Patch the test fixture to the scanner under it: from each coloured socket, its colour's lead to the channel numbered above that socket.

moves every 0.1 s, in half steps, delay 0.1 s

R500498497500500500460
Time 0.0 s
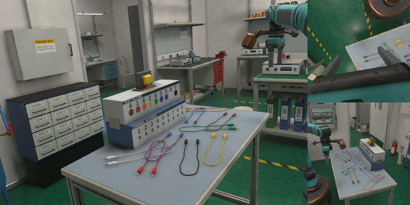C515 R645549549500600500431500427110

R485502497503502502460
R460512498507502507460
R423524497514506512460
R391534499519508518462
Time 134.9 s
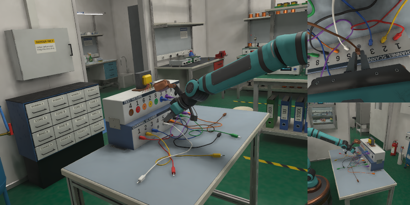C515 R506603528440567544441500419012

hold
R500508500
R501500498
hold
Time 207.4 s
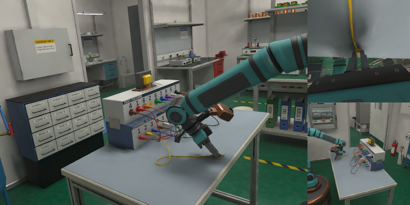C515 R553620468559581498505499600012

R499472502500496500500
R497442505500488500500
R492402514499468502500
R487378522500448500500
R484372533500428500500
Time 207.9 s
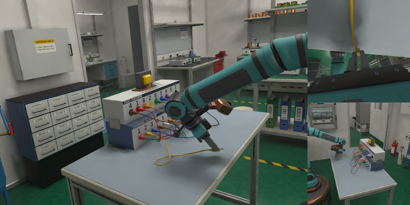C515 R552612470559581502497500600012

R482382536503418500500
R481400541502412501500
R480414542502412501500
R479428544502410501500
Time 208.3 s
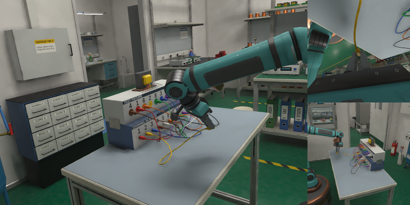C515 R549591476552581528452500588012

R476436544502410501500
R473444549502410501500
R469450551502410501500
R464458558502410501500
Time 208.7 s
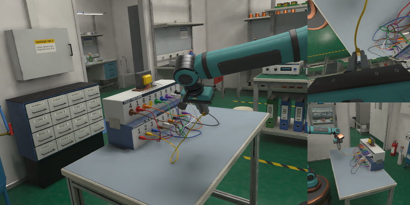C515 R545579484529581550413501550012

R460462560503410502500
R454470565503410502500
R449474569502410504500
R444482573500414503500
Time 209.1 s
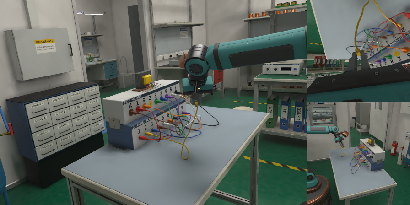C515 R538573494499581558400501497012

R440486575500418503500
R433494580500424503500
R426500587502428504500
R414514594502436504500
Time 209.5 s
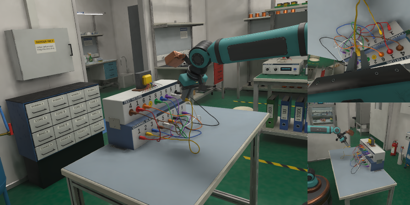C515 R527570507470582550414500448012

R405528597502446504500
R401540592500462503500
R403546581502478501500
R418542564500490500500
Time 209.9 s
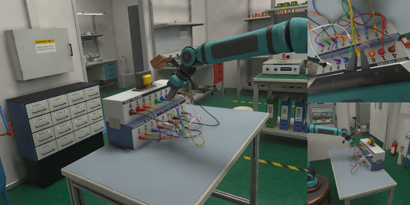C515 R510575524454581537437500422012

R437534548502496501500
R460520528
R481510513
hold
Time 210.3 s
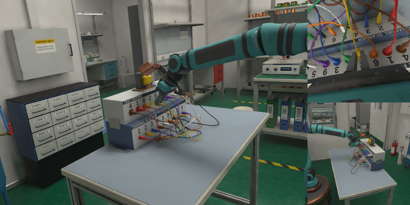C515 R498582534452581535441500419012

hold
hold
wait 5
R496496502
R490496507
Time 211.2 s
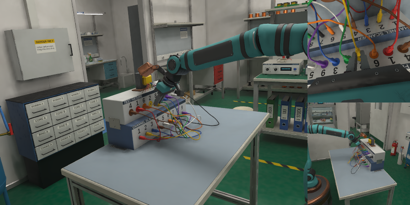C515 R497582535452580535441500419012

R485496511
R485496511
R485496511
R482498512500500500500
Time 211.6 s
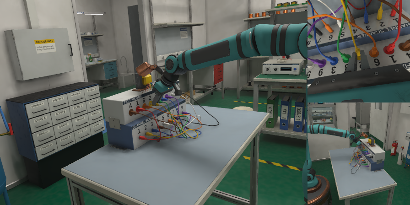C515 R494582536452581535441500419012

R482498512
R484498513
R485498511
R490498507
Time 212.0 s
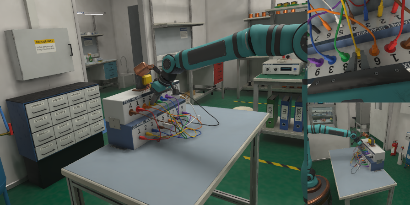C515 R492582538453582534441500419012

hold
hold
R496498502
R504498498503500502512
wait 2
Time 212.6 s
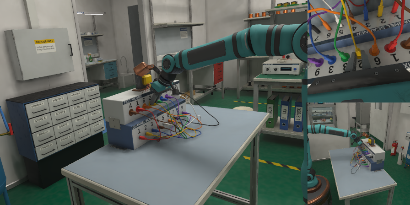C515 R492582538453582534441500419023

hold
R503492495
R509476491
R516456487502500501540
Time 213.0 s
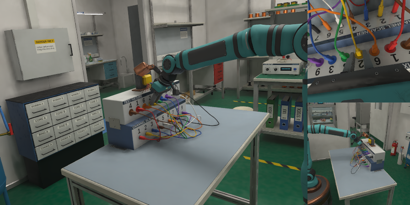C515 R492582538453581535441500419024

R534428480500500500540
R551412473500500500540
R573404466500500500523
R590408463
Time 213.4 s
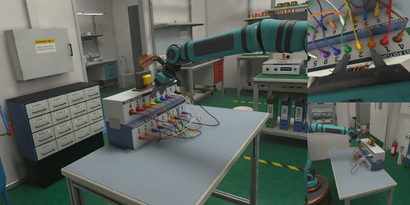C515 R499569534453581535441500419070

R600416463
R601422464
R595432467
R582440470
